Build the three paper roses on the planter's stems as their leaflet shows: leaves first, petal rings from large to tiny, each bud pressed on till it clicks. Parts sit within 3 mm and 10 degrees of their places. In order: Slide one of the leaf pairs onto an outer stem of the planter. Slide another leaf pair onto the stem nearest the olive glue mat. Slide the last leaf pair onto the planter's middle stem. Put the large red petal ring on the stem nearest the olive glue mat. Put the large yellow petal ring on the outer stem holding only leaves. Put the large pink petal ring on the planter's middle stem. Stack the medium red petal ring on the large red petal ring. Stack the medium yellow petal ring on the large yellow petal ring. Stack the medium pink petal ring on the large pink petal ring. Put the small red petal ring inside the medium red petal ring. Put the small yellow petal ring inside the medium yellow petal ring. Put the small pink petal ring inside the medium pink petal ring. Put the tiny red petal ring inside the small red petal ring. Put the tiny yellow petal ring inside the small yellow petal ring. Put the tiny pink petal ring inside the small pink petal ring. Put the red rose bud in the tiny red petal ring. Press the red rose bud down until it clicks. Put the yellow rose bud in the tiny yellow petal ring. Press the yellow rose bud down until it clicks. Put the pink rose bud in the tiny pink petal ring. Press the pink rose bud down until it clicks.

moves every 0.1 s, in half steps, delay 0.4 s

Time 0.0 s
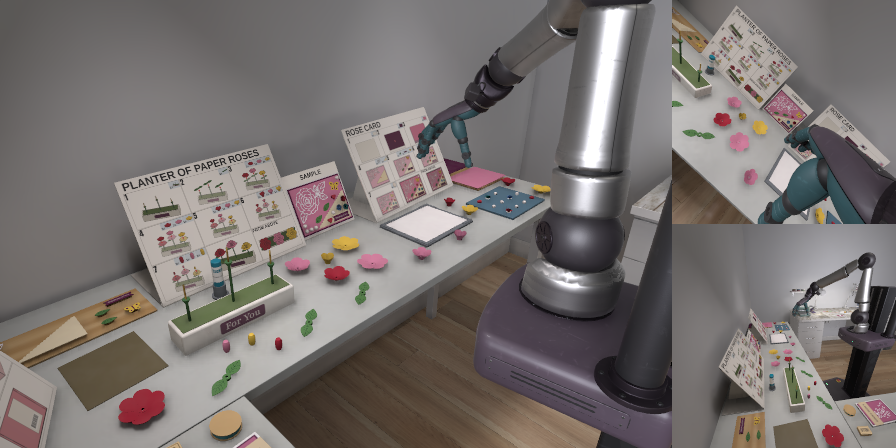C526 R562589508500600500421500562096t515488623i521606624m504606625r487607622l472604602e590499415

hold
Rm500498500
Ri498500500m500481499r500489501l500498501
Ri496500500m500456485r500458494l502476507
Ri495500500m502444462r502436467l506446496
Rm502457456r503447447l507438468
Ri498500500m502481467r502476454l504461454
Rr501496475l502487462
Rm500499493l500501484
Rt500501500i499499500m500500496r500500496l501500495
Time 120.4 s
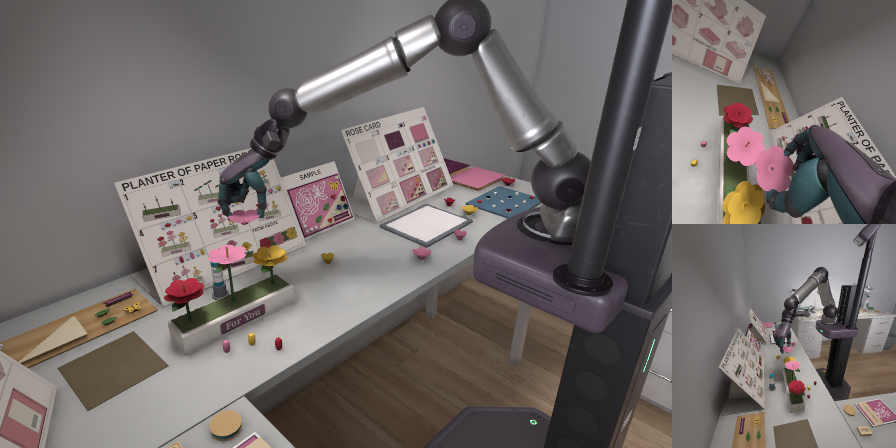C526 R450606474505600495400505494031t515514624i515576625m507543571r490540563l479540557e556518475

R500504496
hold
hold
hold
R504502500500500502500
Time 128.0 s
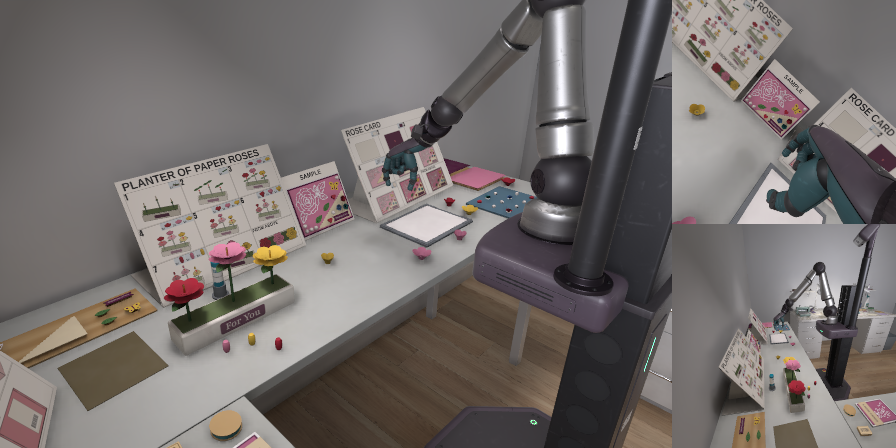C526 R545622555499600496421502561033t515514624i515580625m506544574r490540566l479539560e607505496

R614526601502530498500
R614524601502528500500
R614524601502528500500
R616524601504526498500
R614526601504526498500
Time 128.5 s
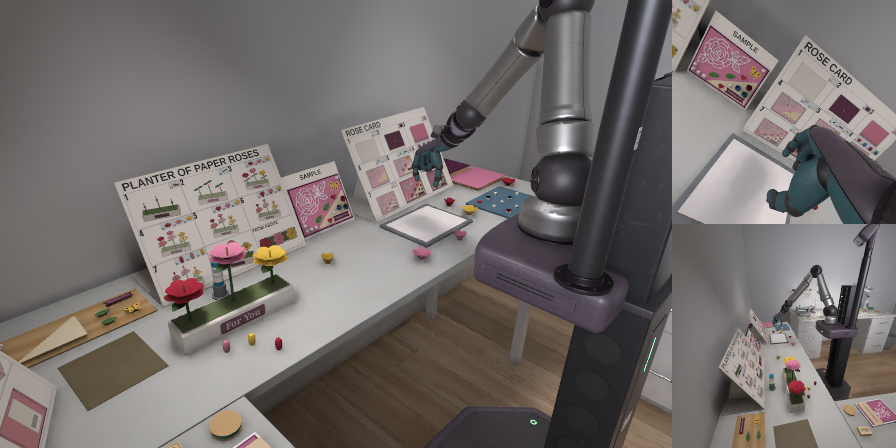C526 R568627575498600498437501577033t515514624i515580625m506544574r490540566l479539560e615509505

R614526601502524498500e516542552
R612526601502522498500e512546556
R612524601502522498500e512550556
R612524601502520498500e516556556
R614524601502520498500e516562558
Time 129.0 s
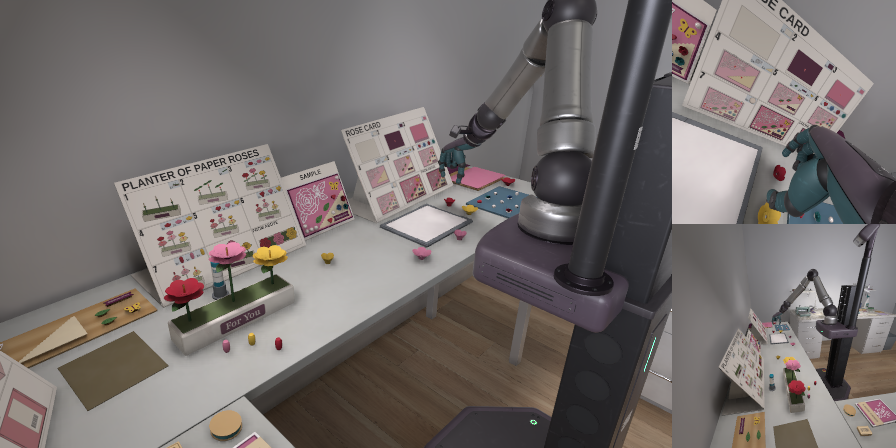C526 R590633595498600499452500588033t515514624i515580625m506544574r490540566l479539560e621516515

R614524601502518500500e516568558
R612524601504516500500
R612524601504514498500
R612524601502514498500
R612524601502514498500
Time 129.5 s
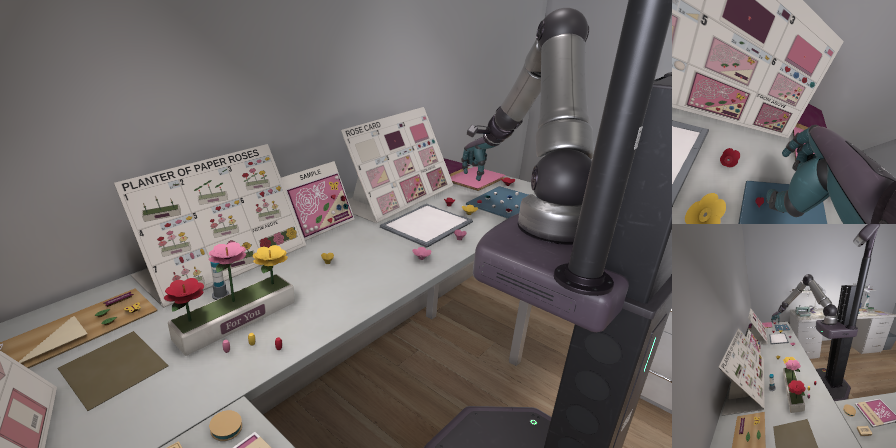C526 R613638615499600500466500594033t515514624i515580625m506544574r490540566l479539560e624526526

R608524598502512498500
R604524594502512498500
R588520578
R570514562502508498500
R544508539
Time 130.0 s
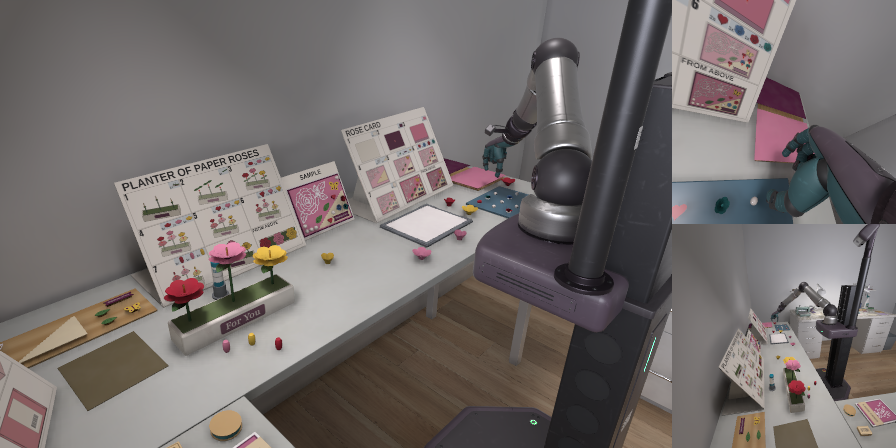C526 R635643636499600501475499597033t515514624i515580625m506544574r490540566l479539560e628543538

hold
hold
R504498500502500500500
hold
hold
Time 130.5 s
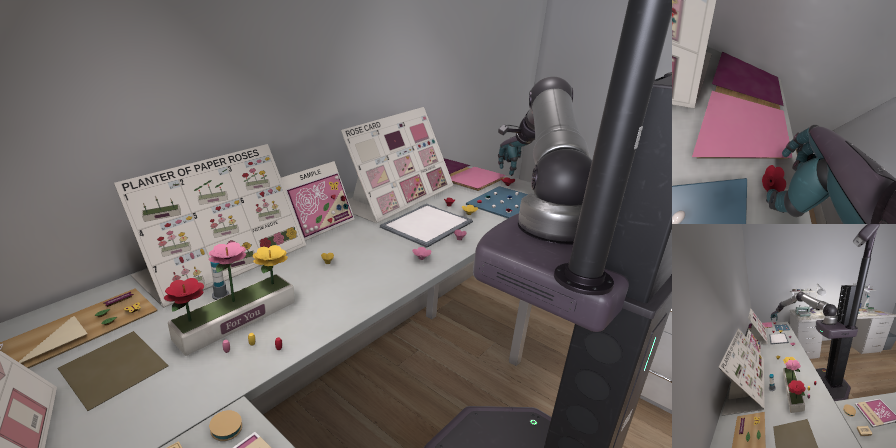C526 R652647651500600501481499598033t515514624i515580625m506544574r490540566l479539560e633565545

R500516498
R498534498
R498544496
R500542496
R500534496
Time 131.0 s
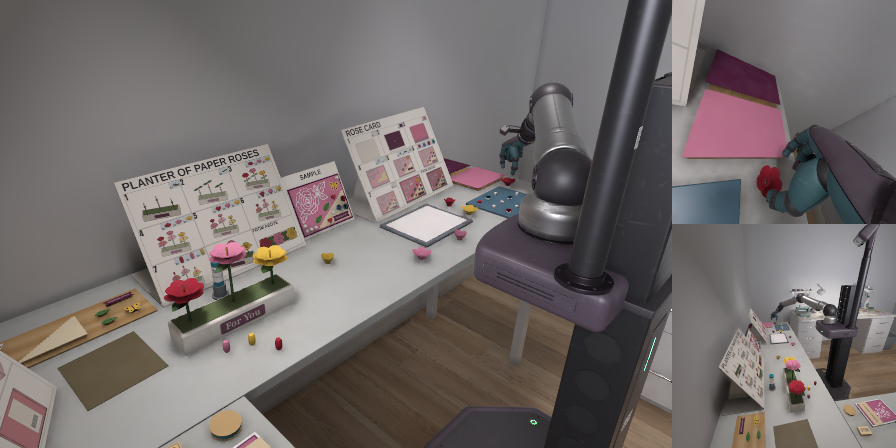C526 R654648652500600502482498598033t515514624i515580625m506544574r490540566l479539560e634568546

R500528498
R500520498
hold
hold
hold
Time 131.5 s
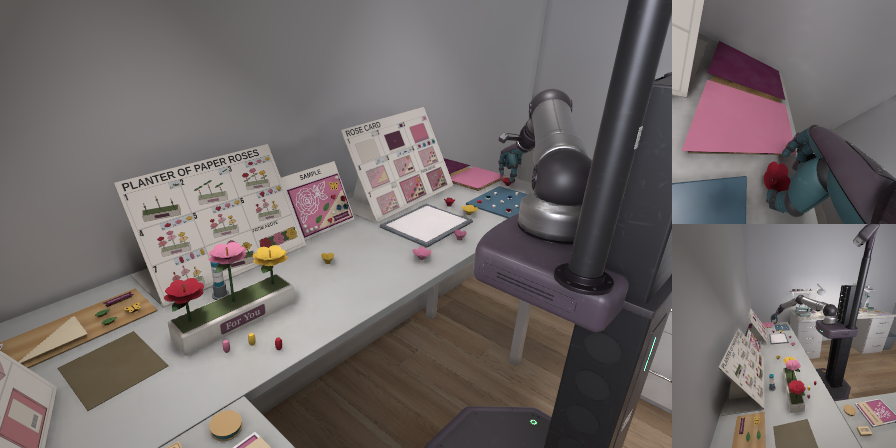C526 R654655652500600502482498598033t515514624i515580625m506544574r490540566l479539560e635572546

hold
hold
hold
R496498496
hold
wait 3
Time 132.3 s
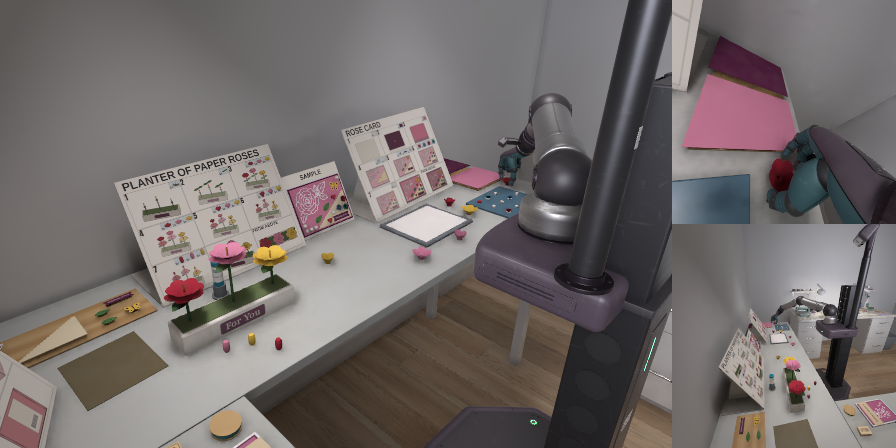C526 R654658652500600502482498598033t515514624i515580625m506544574r490540566l479539560e635574547

R498498496t500505500i500495500
R499498494
Ri500495500
Rt500504500i500495500
Rt500504500i500495500
Rt500504500i500495500
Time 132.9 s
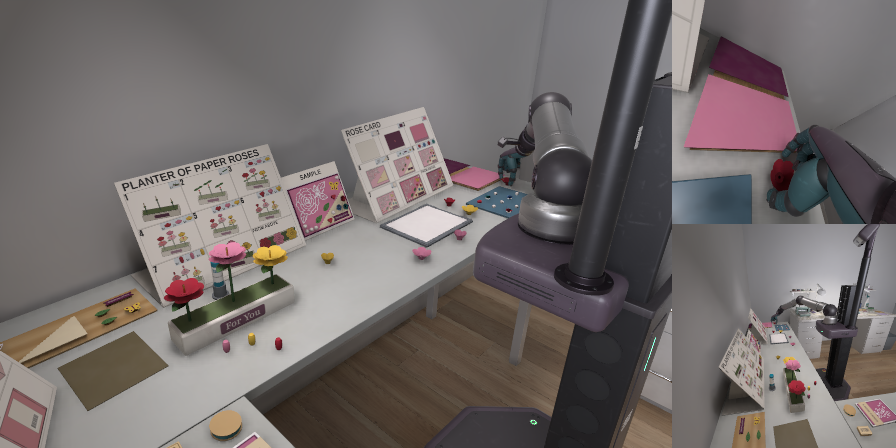C526 R653658652500600502482498598030t515516624i515578625m506544574r490540566l479539560e635573547

Rt500501500i500498500
Rt500502499i500498499m500500499r500500499l500500499
R500494498m500500498r500500498l500500498
R498478498t500504499i500496499
R495460493m500500498r500500498
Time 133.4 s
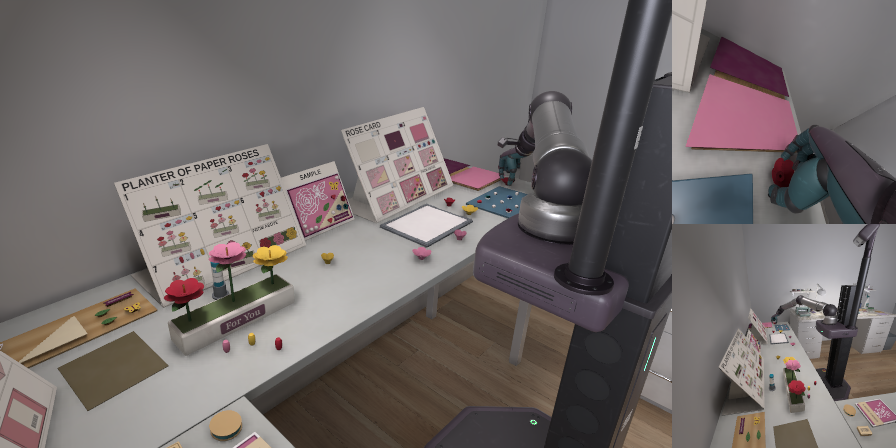C526 R653658651500600502482498598024t515520625i515573626m506544574r490540566l479539560e635573547

R475448473500494500500
R449448448500488500500
R424460425500482500500e482380466
R404476407500478500500e484382460
R394488398500476500500e491396457
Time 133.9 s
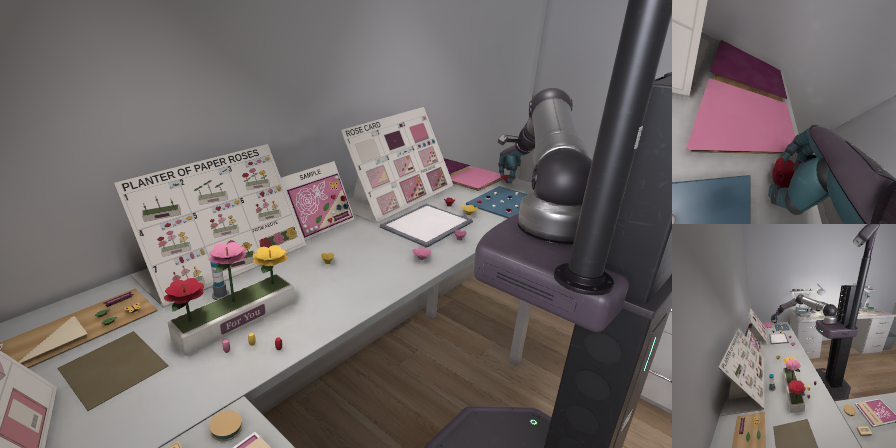C526 R653654651500600502482498598023t515520624i515572625m506544572r490540564l478539558e634571546

R391496393500474500500
R389496391500474500500
R389498391498472502500
R389498391498472502500
R389498393498470500500
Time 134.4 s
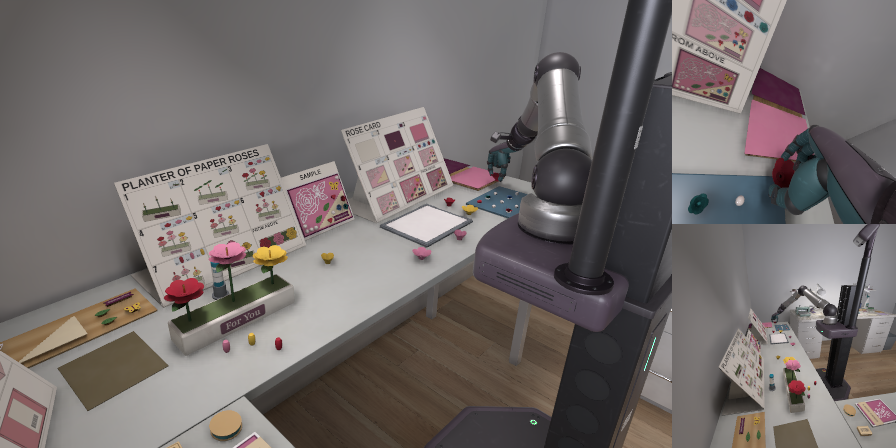C526 R637649636500600502469498595023t515520624i515572625m506544571r490540563l478539558e632549540

R391498393500470500500
R389496393500470500500
R391498391500470502500
R389498391500468502500
R391498391500468502500
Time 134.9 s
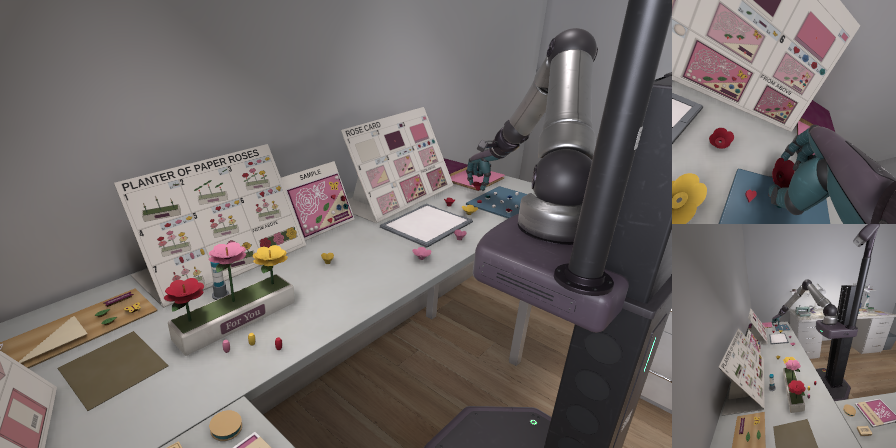C526 R614649616499600502452498588023t515520624i515572625m506544571r490540563l478539558e634536531

R391498393500468500500
R391498393500468500500
R391498393500466500500
R391498393500466500500
R391498393500466502500
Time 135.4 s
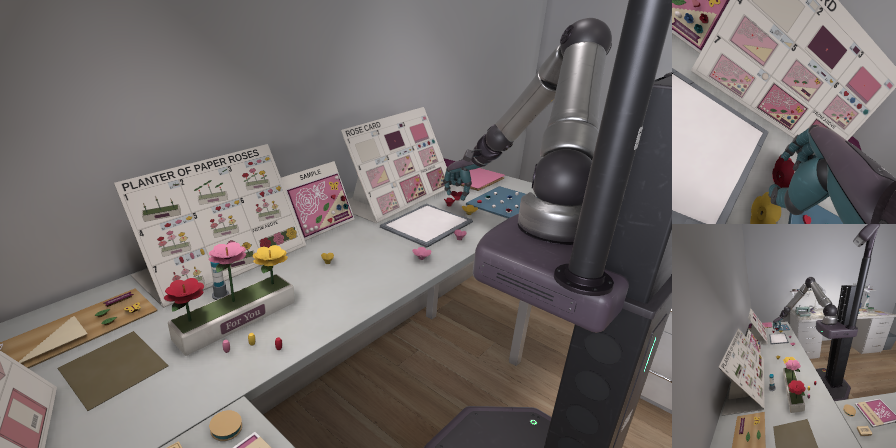C526 R595649598499600502436498577023t515520624i515572625m506544571r490540563l478539558e638530525

R391498393498466502500
R391498393498466502500
R393498394500466500500
R393498394500466500500
R391498393500466500500
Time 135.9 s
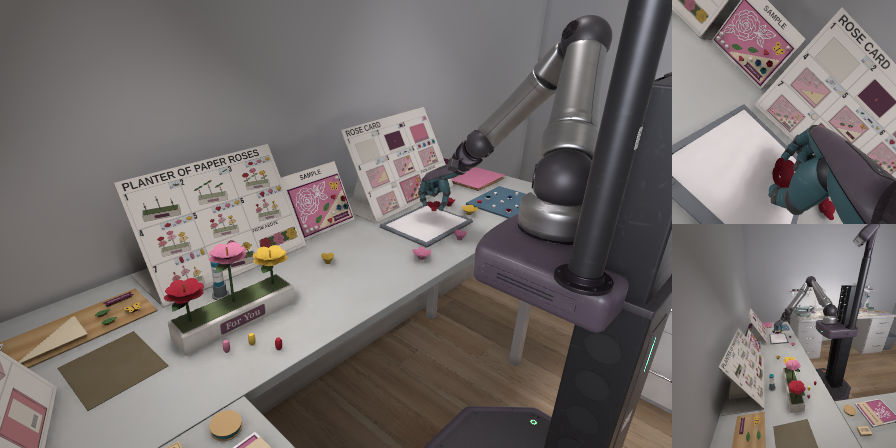C526 R570649575498600502419497559023t515520624i515572625m506544571r490540563l478539558e637529524

R393498396500466502500
R400498401500468502500
R411498410500472502500e444508518
R428498426500478500500e448506514
R444500442500484500500e458506512
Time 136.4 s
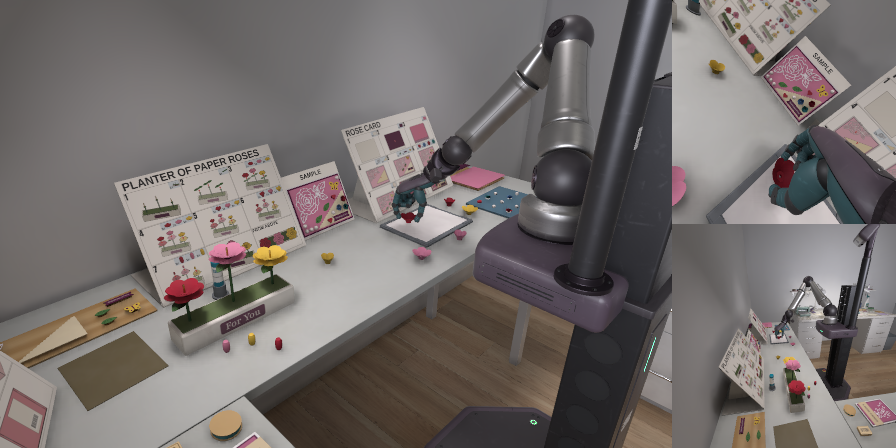C526 R548648555498600501408498539023t515520624i515572625m506544571r490540563l478539558e629529527

R466500464500490500500
R482500480
hold
hold
hold
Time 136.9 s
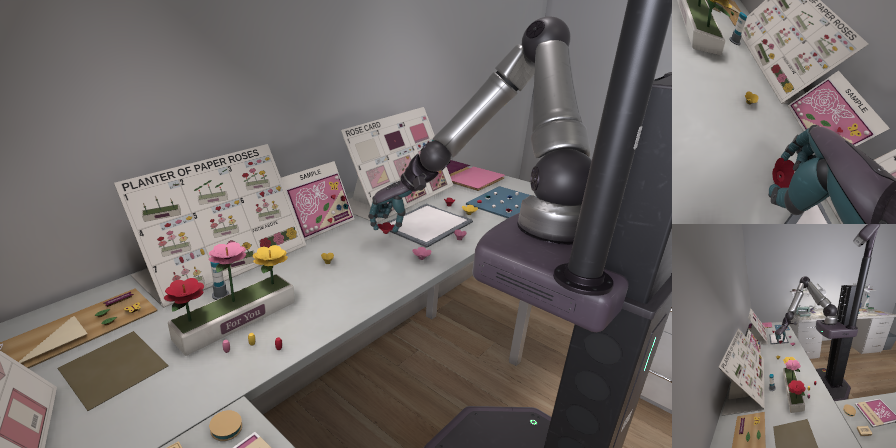C526 R532648540498600501403498523023t515520624i515572625m506544571r490540563l478539558e618530530

hold
hold
hold
R502498500
hold
hold
R502500500
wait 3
R487498487500496500500
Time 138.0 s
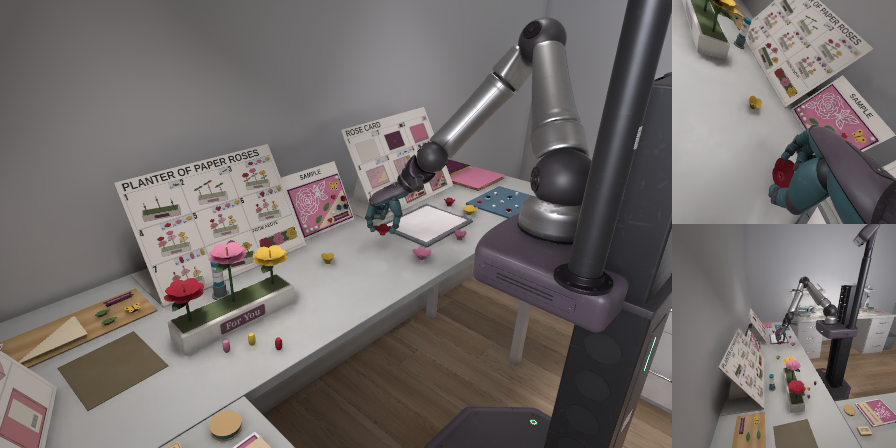C526 R531648539497600501402497522023t515520624i515572625m506544571r490540563l478539558e616530530

R473498471500492500500
R451498450500486500500
R435498435500484500500
R418494419500480500500
R407488409500478502500
R404468405500478502500
R406446407500480502500
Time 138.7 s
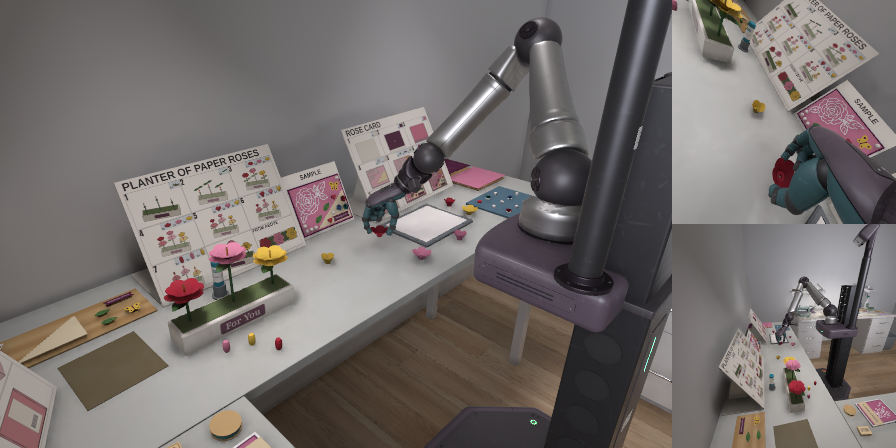C526 R527649536497600500402497518023t515520624i515572625m506544571r490540563l478539558e613530531

R411422412500484500500
R416408418500486500500
R420394423500488502500e425410323
R424388425500490502500e445424323
R425382427500492502500
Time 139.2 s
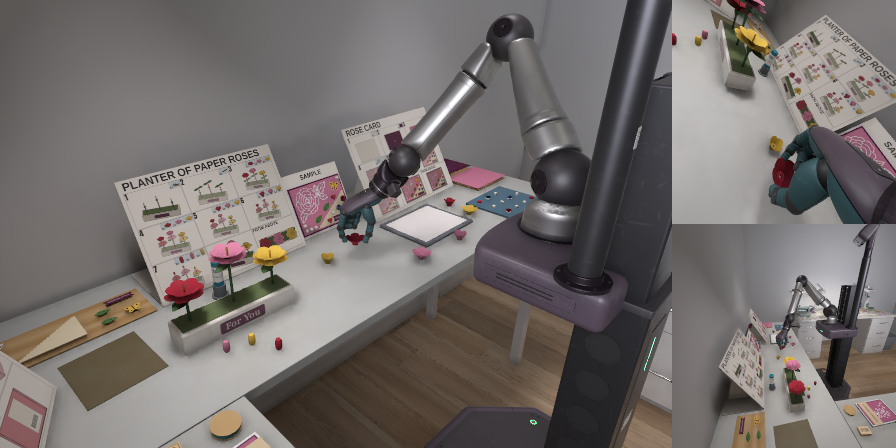C526 R509645519497600500400497504023t515520624i515572625m506544571r490540563l478539558e595526525

R425382427500492502500
R424390423500492500500
R420402419
R413426412500494500500
R406448405
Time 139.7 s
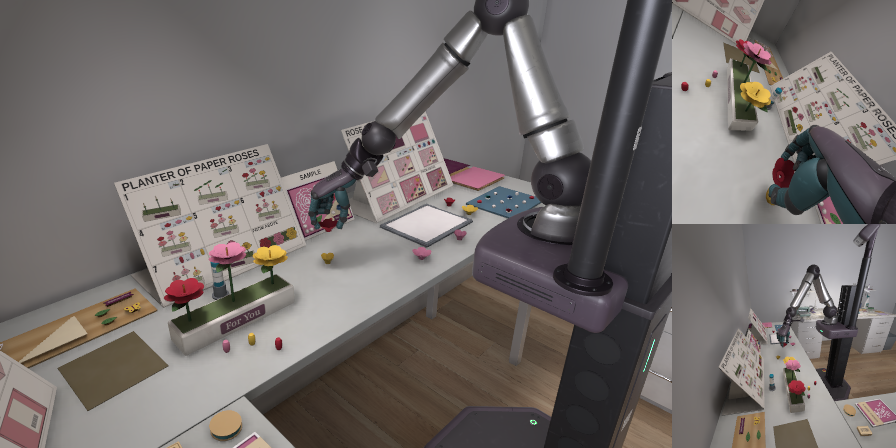C526 R493626504497600500400497496023t515520624i515572625m506544571r490540563l478539558e580510494

R398470400
R395484396
R395492394
R395496394500502502500
R395498394502504502500e424550419
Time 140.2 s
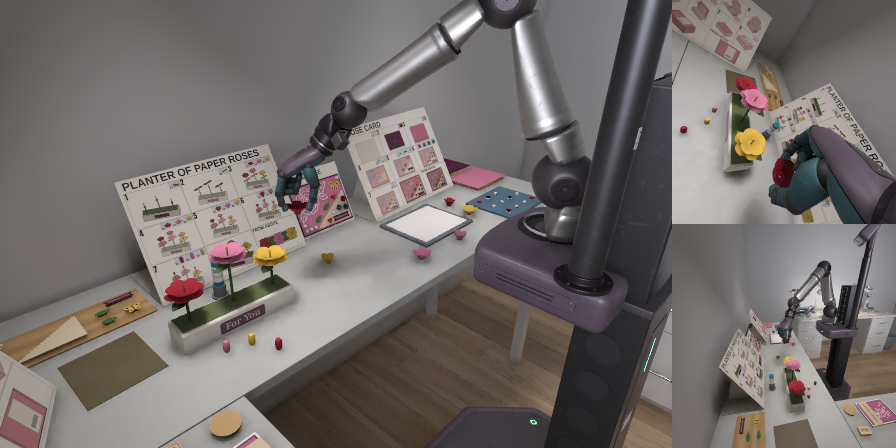C526 R476608489497600499400497492023t515520624i515572625m506544571r490540563l478539558e575507475

R393498394502506502500e425558413
R393498394502508502500e427566412
R393498394500508502500e429576416
R395502396500510502500
R400510401500510502500
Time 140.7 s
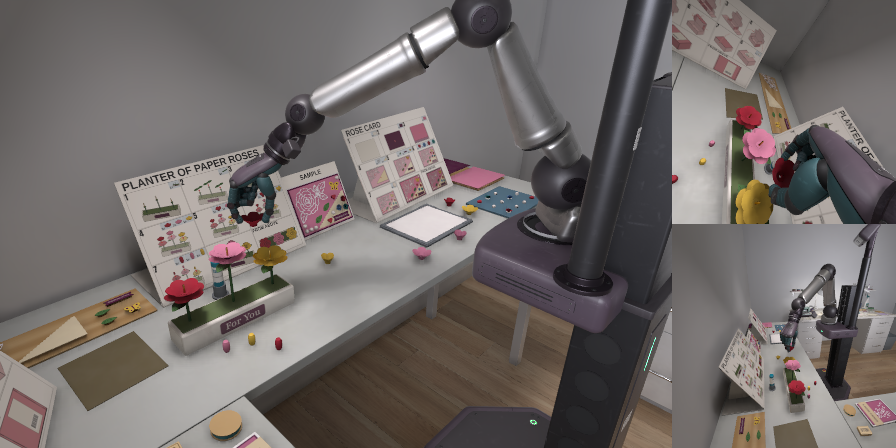C526 R454606469497600499400497492023t515520624i515572625m506544571r490540563l478539558e561514463

R422540419
R450568444
R475578469500502502500
R491566487
R498542496
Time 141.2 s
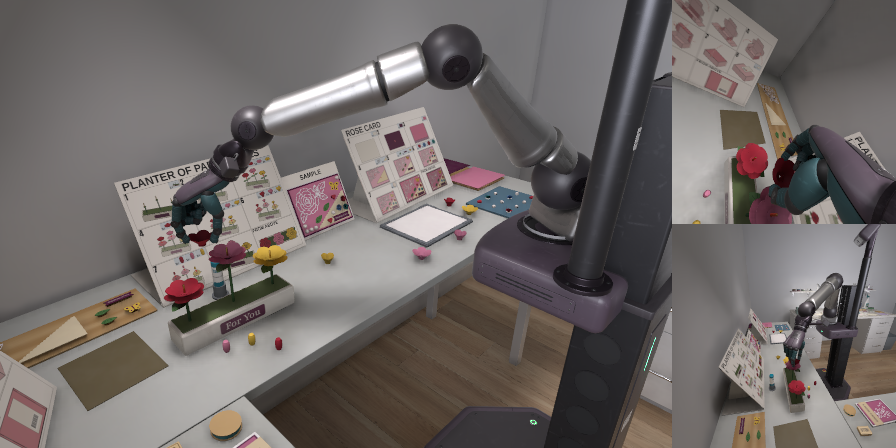C526 R432607449497600500400497498023t515520624i515572625m506544571r490540563l478539558e546529447

hold
hold
hold
hold
hold
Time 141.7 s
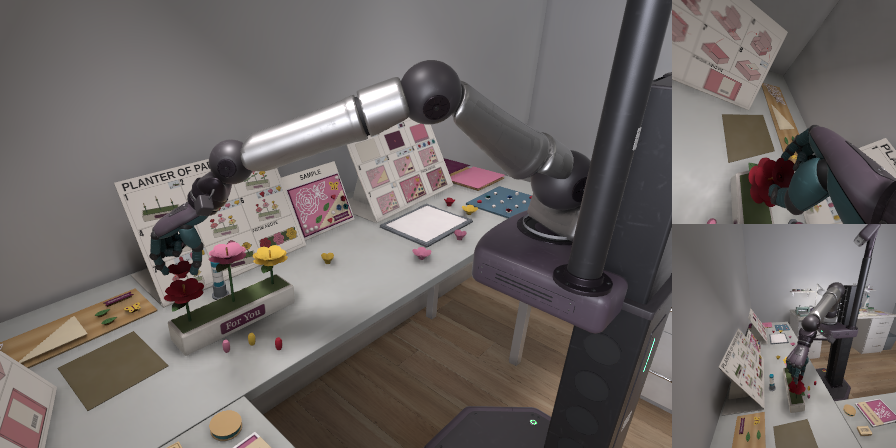C526 R425619442497600500400497500023t515520624i515572625m506544571r490540563l478539558e539540443

hold
hold
R504498500
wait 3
R504498498502502500500
R502500498
R502502496504502500500
R502504498504502500500
R502506498504502500500
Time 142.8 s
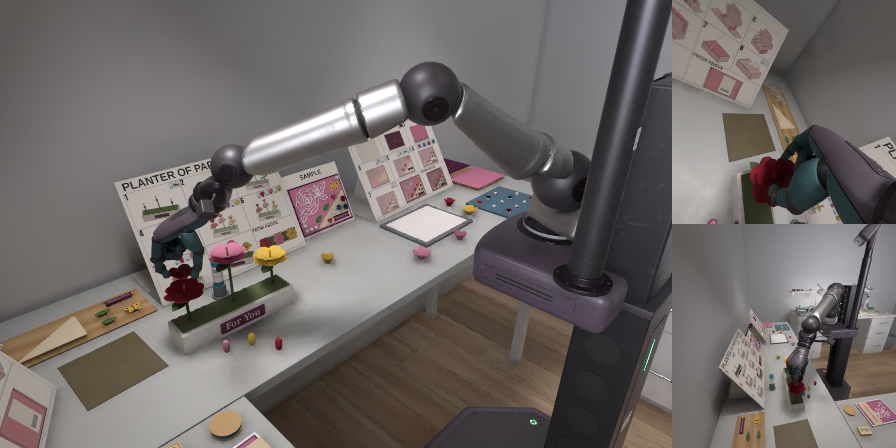C526 R425621442496600500400496500023t515520624i515572625m506544571r490540563l478539558e539540443

R502508498
R502508498
R502510500
R502512500
R504514500
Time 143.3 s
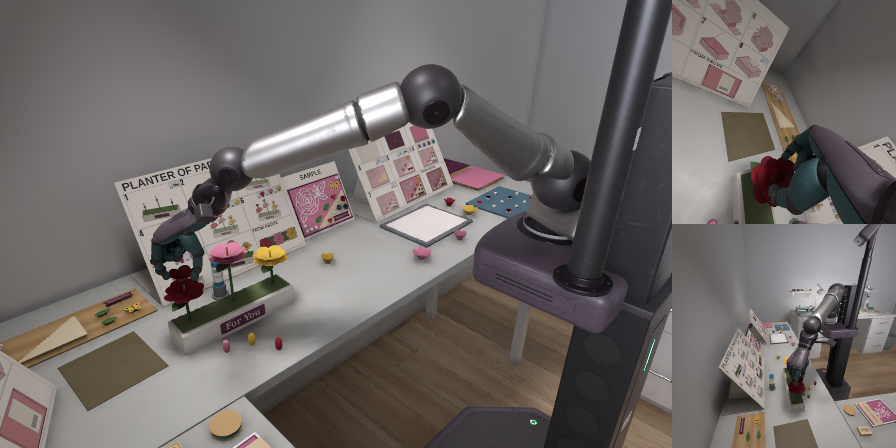C526 R425622441497600502400496501023t515520624i515572625m506544571r490540563l478539558e539541441

R504518500
R504520500
R504516500
hold
hold
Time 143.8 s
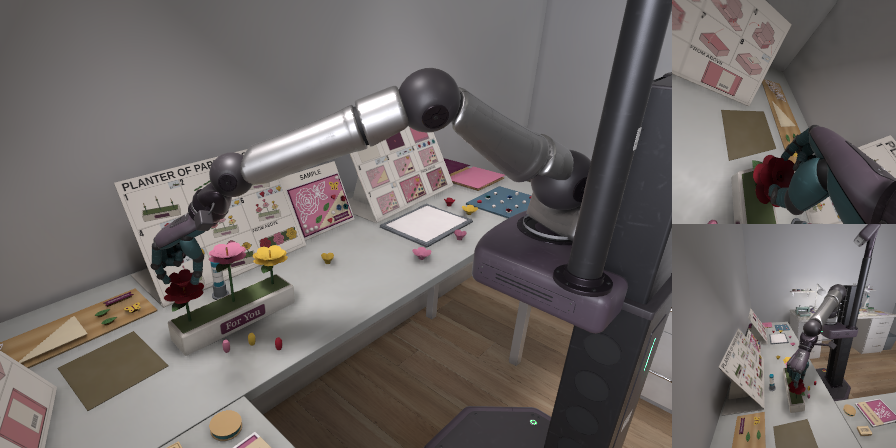C526 R425624441496600503400496502023t515520624i515572625m506544571r490540563l478539558e538542441

hold
hold
Rt500502500i500498500
R502496500t500501500i500499500
Rt500499500i500501500
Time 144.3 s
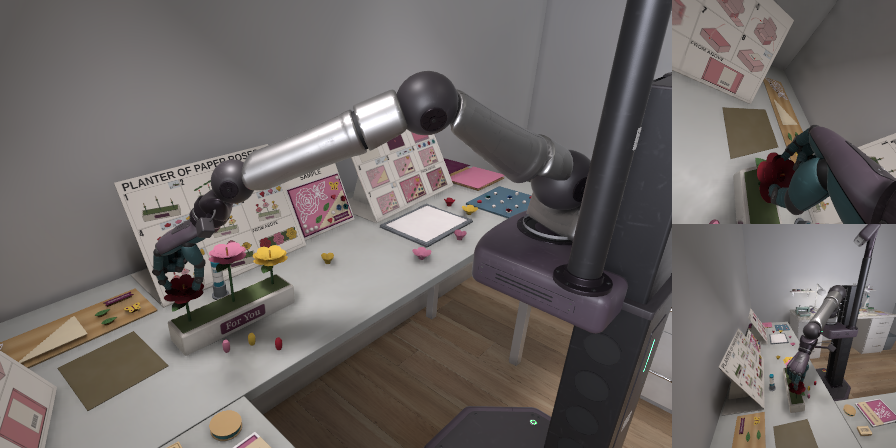C526 R425627441496600503400496502023t515520624i515572625m506544571r490540563l478539558e537543441

Rt500497500i500503500
Rt500496500i500504500
Ri500503500
Ri500502500m500500501r500500501l500500501
Ri500502500m500500502r500500502
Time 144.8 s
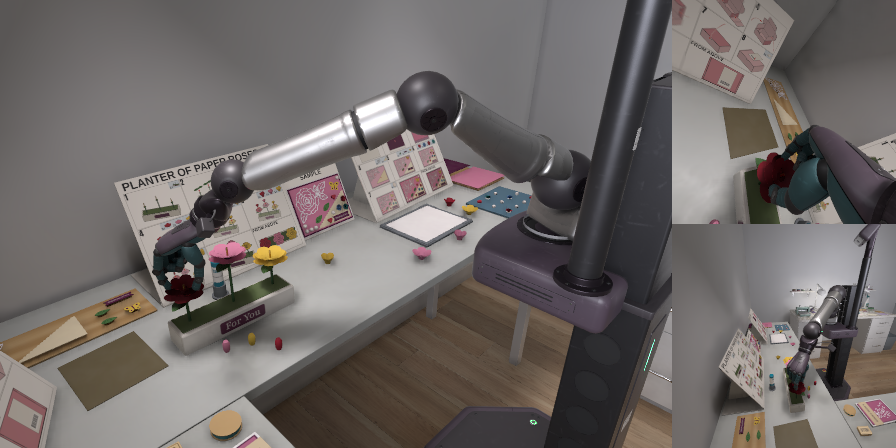C526 R425627441497600503400496502024t515520624i515573625m506544571r490540563l478539558e537543441

hold
Rm500500502l501500501
Rr500500501
hold
R504494500t500498500i500502500
R504474500
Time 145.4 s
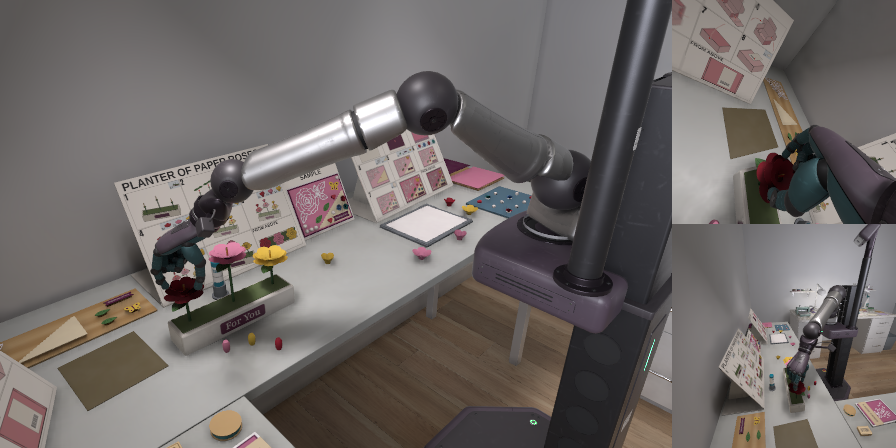C526 R425627441497600503400496502030t514516624i515578625m506544574r490540565l479539559e537543441

R504448500
R504412500
R511390505502502500500
R537398528500508500500
R568422556500514500500
R596456579500520500500e572418500
R609476588500524500500
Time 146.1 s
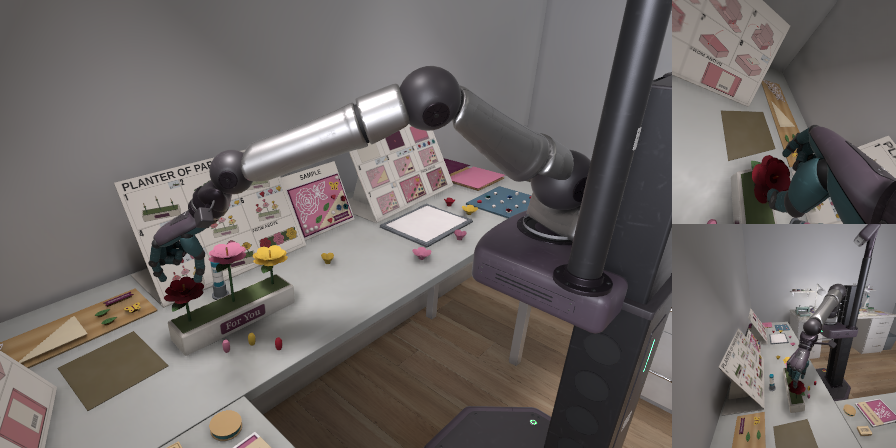C526 R425621441497600503400496502033t514514624i515580625m506544574r490540566l479539559e539541441

R615490593500526500500
R616496597500526500500
R618498597500528498500
R620500598500528498500
R618498595500530498500
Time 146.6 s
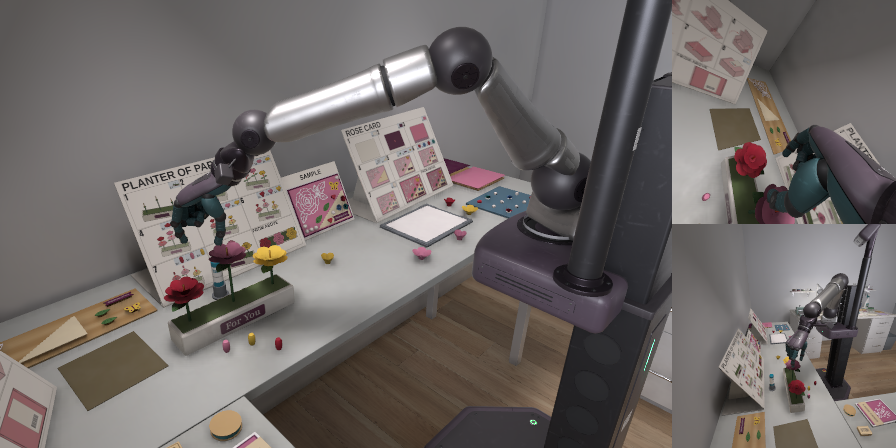C526 R435607450496600503400496509033t514514624i515580625m506544574r490540566l479539559e551526441

R618500597500532500500
R618504597500534500500
R618510597500534498500
R616518595500534498500
R614526595500536498500
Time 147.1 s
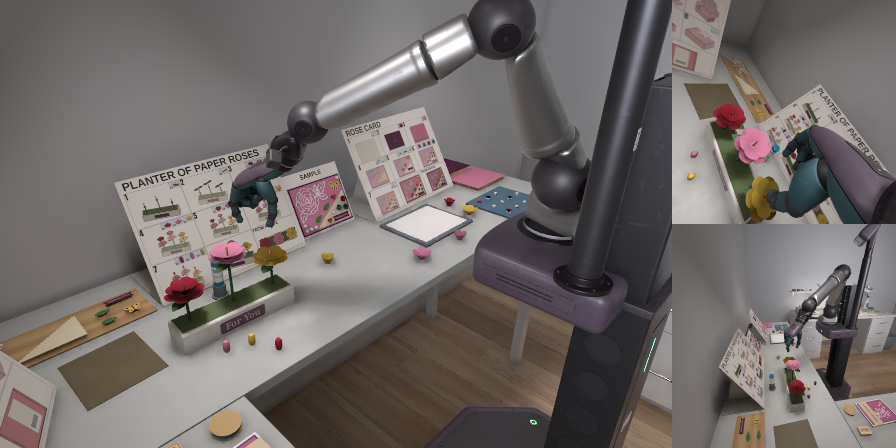C526 R460606470497600503405496529033t514514624i515580625m506544574r490540566l479539559e565514443

R614532595500538500500
R614534595500538500500
R615534593500540500500
R614534595500542498500
R614534595500544500500
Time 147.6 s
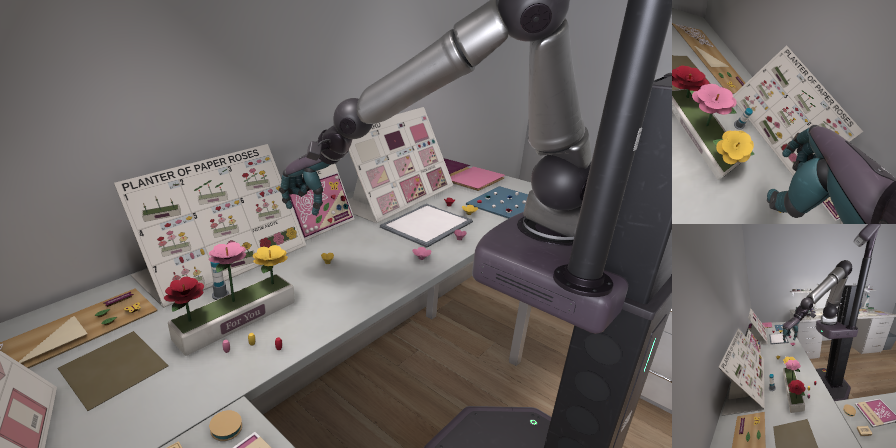C526 R483609489498600504414496551033t514514624i515580625m506544574r490540566l479539559e576508444

R612536597500544500500
R610536599500546500500
R605536604500548500500
R603534608500550500500
R599534609500550500500
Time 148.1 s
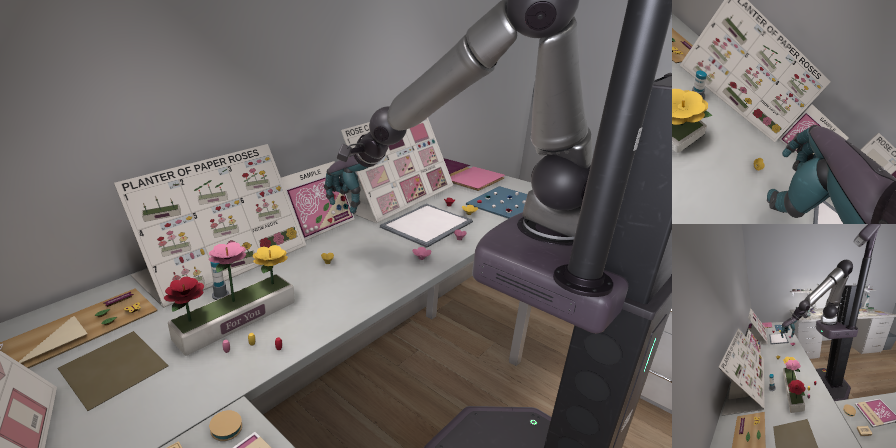C526 R506616507499600503431497572033t514514624i515580625m506544574r490540566l479539559e578508443

R601534610500550500500
R603534606500550500500
R607534602500552500500
R612534597500552500500
R617534591500552500500
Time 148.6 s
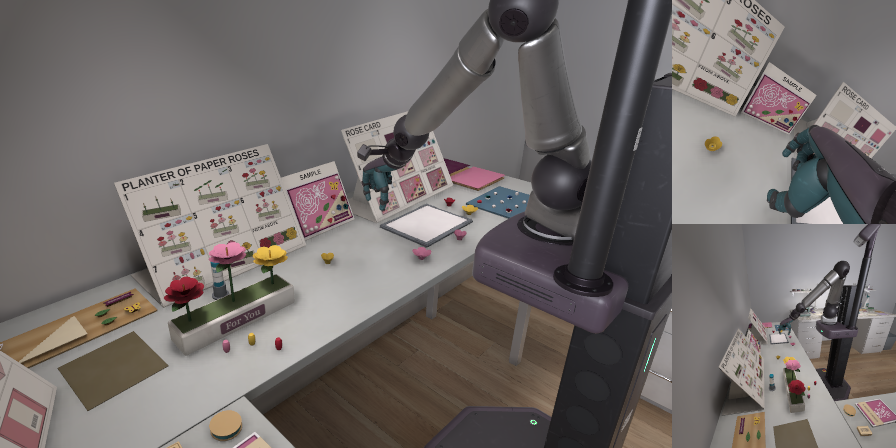C526 R526623527500600503458497591033t514514624i515580625m506544574r490540566l479539559e571510447

R621532588500550500500
R624532582500550500500
R626534578500550500500
R626534576500550500500
R626534578500550500500
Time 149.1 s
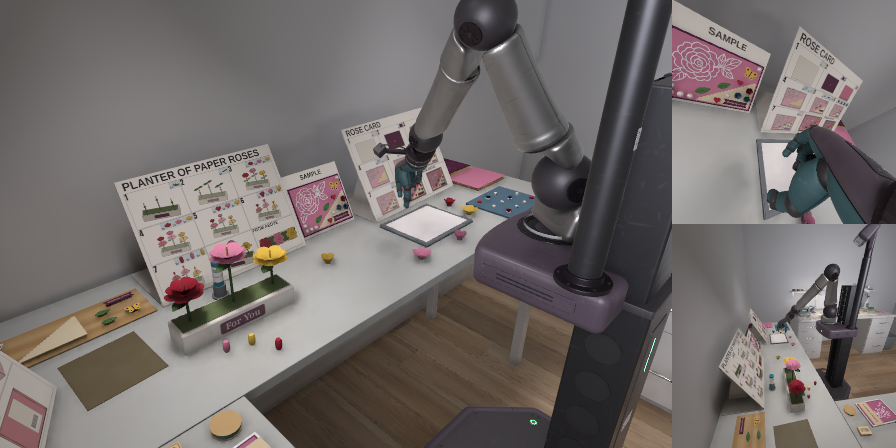C526 R545629545500600503488497599033t514514624i515580625m506544574r490540566l479539559e561514460

R624534584500548500500
R621534588500548500500
R617534591500546500500
R615534591500544500500
R611534589502540500500
